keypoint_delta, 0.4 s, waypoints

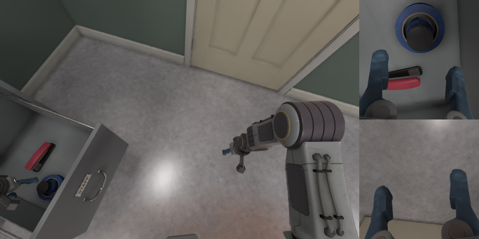R 244 734 131, 0 100 0, -100 0 -9, 72. L -601 683 -18, -1 100 1, -77 0 -64, 72. Base. Camera 847, 0 93 36, 100 0 0

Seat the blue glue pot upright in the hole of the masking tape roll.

R500500500500500500500500500 L499382500502500498502500498 B500500500
